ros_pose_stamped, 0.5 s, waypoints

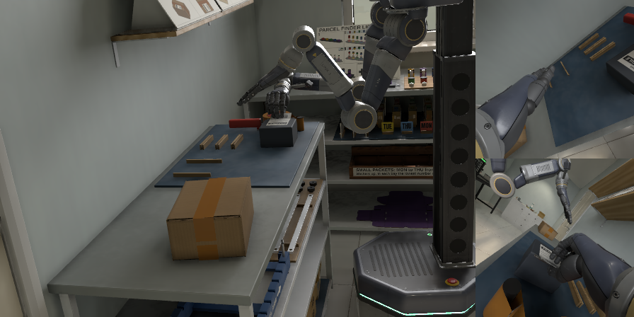R 490 -45 91, 9 64 -77, 12 76 64, 12, tips 15 33 124, 21 62 125, 4 58 125, -12 58 122, -28 59 109. L 499 256 209, 0 0 -100, -99 15 0, 30, tips 55 -104 74, 27 -144 97, 5 -153 102, -17 -145 97, -40 -123 85. Base. Camera 398 2018 668, 12 -94 -33, -99 -9 -11
right_pose: {position: {x: 0.4898, y: -0.0449, z: 0.0911}, orientation: {x: 0.071, y: 0.937, z: 0.342, w: 0.024}}
right_gripper: {position: 0.0125}
right_thumb: {thumb_x: 0.0149, thumb_y: 0.0327, thumb_z: 0.1245}
right_index: {index_x: 0.0211, index_y: 0.0618, index_z: 0.1250}
right_middle: {middle_x: 0.0043, middle_y: 0.0585, middle_z: 0.1252}
right_ring: {ring_x: -0.0123, ring_y: 0.0580, ring_z: 0.1216}
right_little: {little_x: -0.0279, little_y: 0.0593, little_z: 0.1094}
left_pose: {position: {x: 0.4994, y: 0.2564, z: 0.2089}, orientation: {x: 0.650, y: -0.760, z: 0.000, w: 0.000}}
left_gripper: {position: 0.0297}
left_thumb: {thumb_x: 0.0550, thumb_y: -0.1039, thumb_z: 0.0745}
left_index: {index_x: 0.0266, index_y: -0.1438, index_z: 0.0969}
left_middle: {middle_x: 0.0048, middle_y: -0.1535, middle_z: 0.1020}
left_ring: {ring_x: -0.0174, ring_y: -0.1451, ring_z: 0.0974}
left_little: {little_x: -0.0399, little_y: -0.1230, little_z: 0.0854}
base: {forward: 0.0000, left: 0.0000, turn_left: 0.000}

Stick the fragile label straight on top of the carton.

right_pose: {position: {x: 0.4898, y: -0.0447, z: 0.0912}, orientation: {x: 0.071, y: 0.937, z: 0.342, w: 0.024}}
right_gripper: {position: 0.0077}
right_thumb: {thumb_x: 0.0149, thumb_y: 0.0316, thumb_z: 0.1245}
right_index: {index_x: 0.0211, index_y: 0.0539, index_z: 0.1251}
right_middle: {middle_x: 0.0043, middle_y: 0.0553, middle_z: 0.1248}
right_ring: {ring_x: -0.0123, ring_y: 0.0514, ring_z: 0.1216}
right_little: {little_x: -0.0280, little_y: 0.0538, little_z: 0.1094}
left_pose: {position: {x: 0.4993, y: 0.2563, z: 0.2090}, orientation: {x: 0.650, y: -0.760, z: 0.000, w: 0.000}}
left_thumb: {thumb_x: 0.0553, thumb_y: -0.1038, thumb_z: 0.0745}
left_index: {index_x: 0.0266, index_y: -0.1430, index_z: 0.0963}
left_ring: {ring_x: -0.0173, ring_y: -0.1451, ring_z: 0.0975}
base: {forward: 0.0002, left: 0.0001, turn_left: 0.000}
